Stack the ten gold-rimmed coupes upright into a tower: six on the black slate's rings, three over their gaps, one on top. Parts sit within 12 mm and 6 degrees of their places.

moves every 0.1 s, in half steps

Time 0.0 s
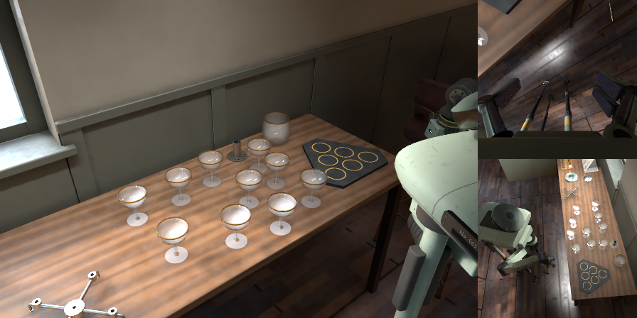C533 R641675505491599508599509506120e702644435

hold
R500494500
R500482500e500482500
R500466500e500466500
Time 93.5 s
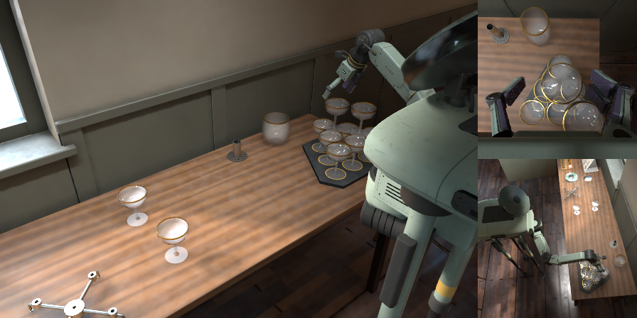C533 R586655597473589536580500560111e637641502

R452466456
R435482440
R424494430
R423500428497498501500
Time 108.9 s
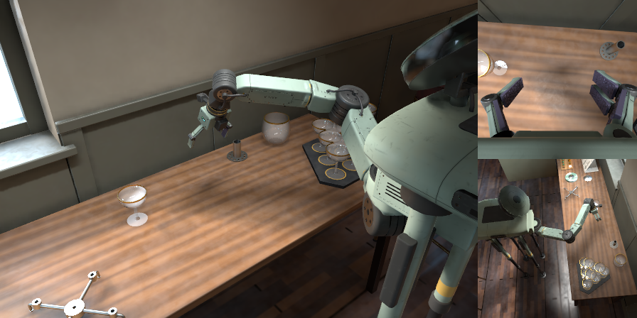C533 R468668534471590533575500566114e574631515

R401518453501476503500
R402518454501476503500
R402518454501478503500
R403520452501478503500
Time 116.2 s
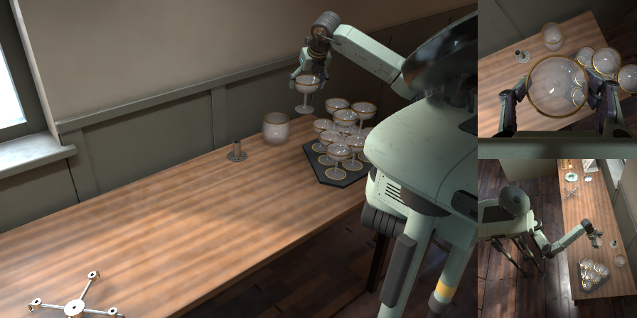C533 R557636574491588546598500519089e629622500

R600480536500520500500
R600488536500520500500
R601494535501520498500
R593500531501520498500
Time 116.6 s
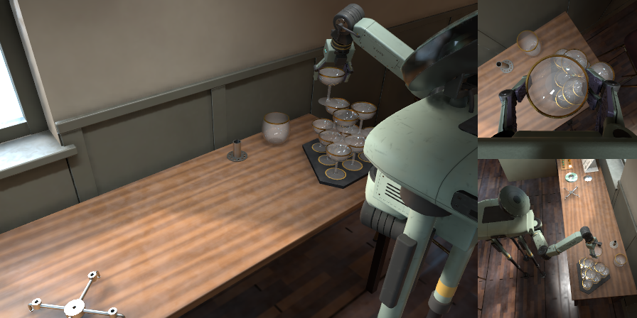C533 R579633582498589546600500504089e635621496

R588504529501518498500
R574506525500514500500
R559506520500510500500
R538504513500508500500
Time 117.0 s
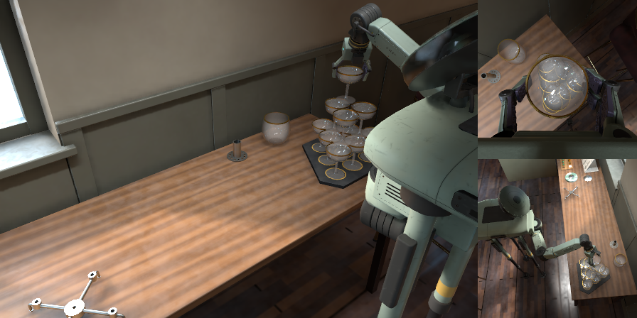C533 R594634587502589546600500494089e639622494

R523502508
R512500503
hold
R500500500
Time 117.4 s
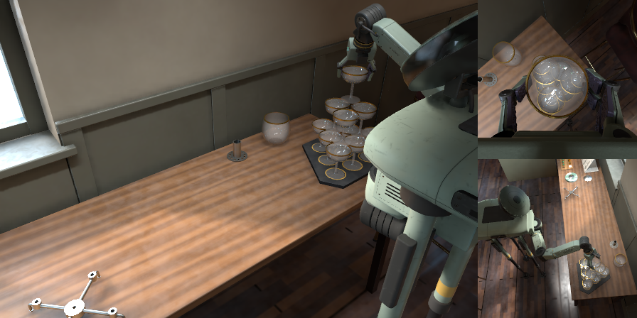C533 R598634589504589546600500492089e640622493

hold
R498502499
R500512500
R500524500
R500532500
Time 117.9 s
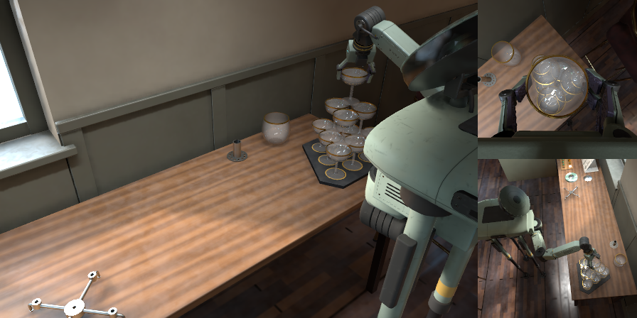C533 R598637589504589546600500492089e641624493

R498532499
R500524500
R500514500
R501506498
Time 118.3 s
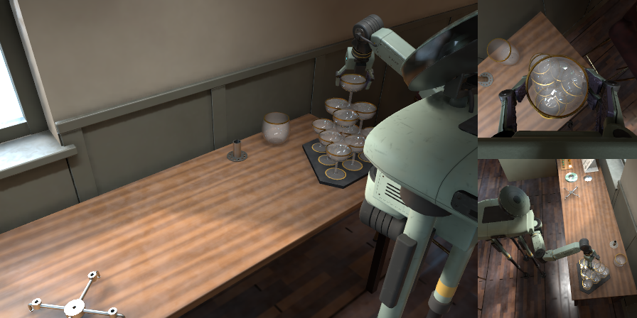C533 R598643589504589546600500492089e642627493

hold
hold
hold
R500502500500500500514
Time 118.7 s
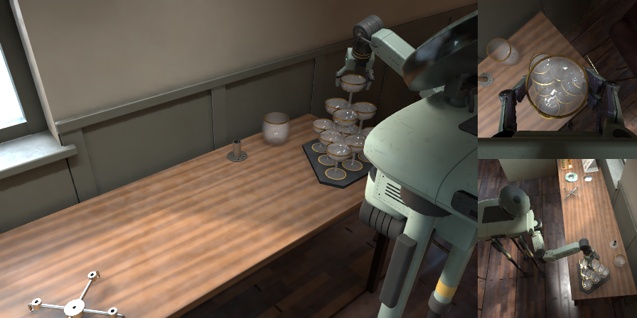C533 R598643589504589546600500492089e643627493

hold
hold
hold
hold
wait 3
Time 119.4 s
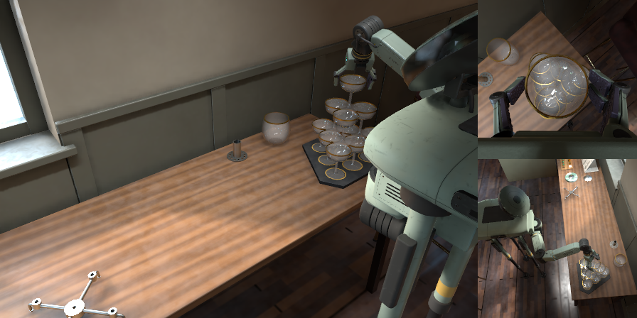C533 R598643589504589546600500492103e643627493

R500484500
R500468500
R498454495e488482503
R499448487
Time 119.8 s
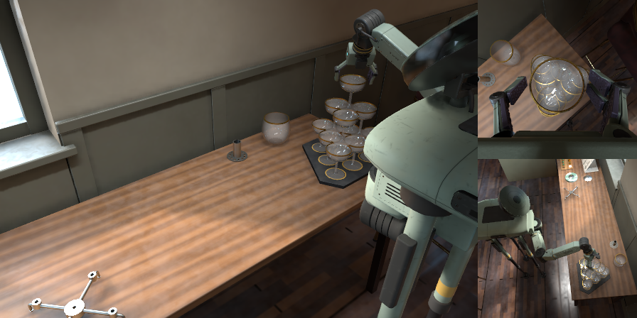C533 R598637588504589546600500492103e641624493

R497458468
R495474447500502500517
R494488425
R493496409
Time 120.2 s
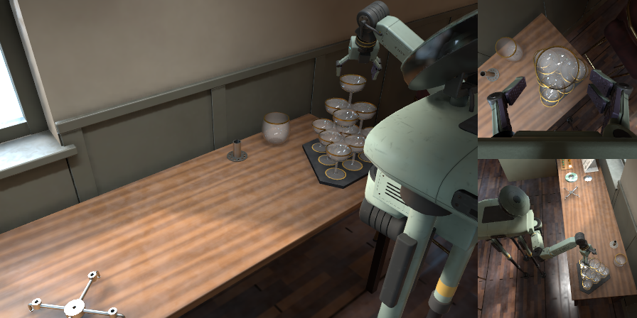C533 R597630577504588547600500491109e645621488

R493500400
R492502396
R493502405
R493502409
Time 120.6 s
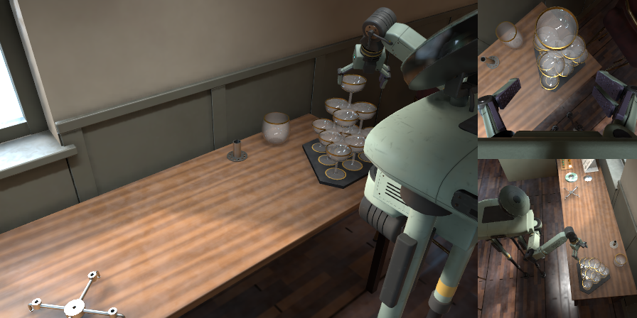C533 R596630556504588547600500491120e654622477

R494502425
R495502438
R496500461
R499500478
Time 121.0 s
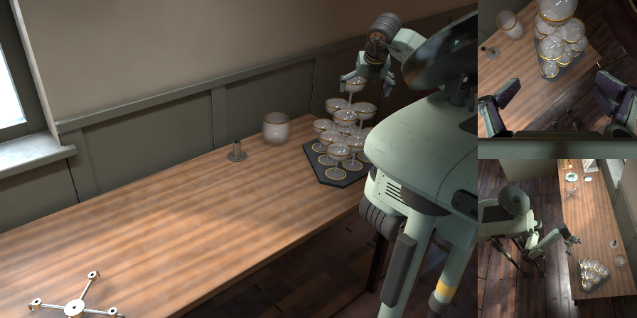C533 R595630543504588547600500491120e658622472

R499502488
hold
R500500500
hold
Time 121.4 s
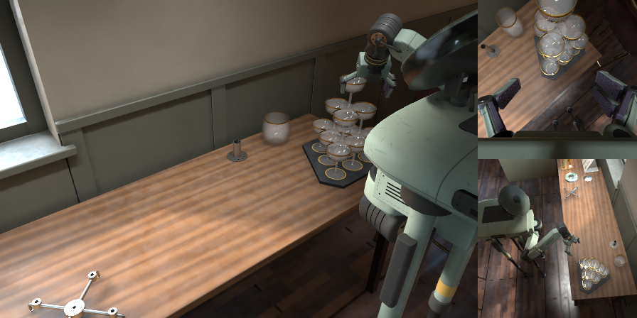C533 R594631541504589546600500491120e658622471

hold
hold
hold
hold
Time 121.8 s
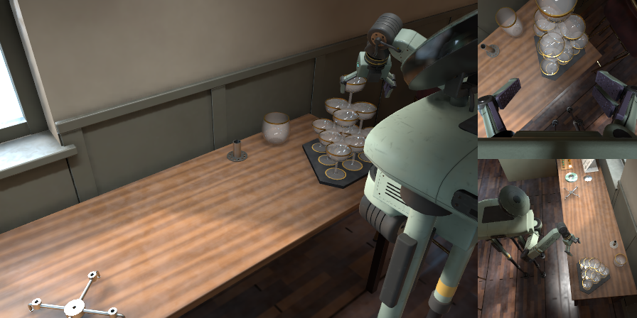C533 R594630541504589546600500491120e658622471

hold
hold
hold
hold
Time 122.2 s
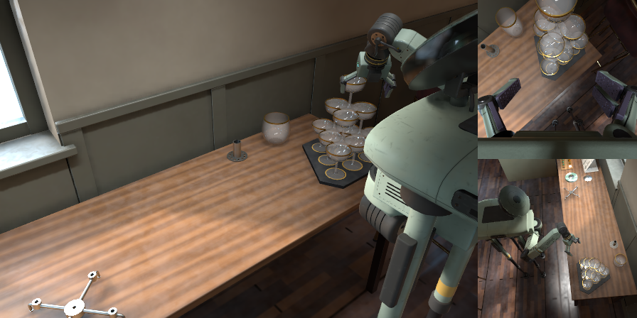C533 R595630541504589546600500491120e658622471

done
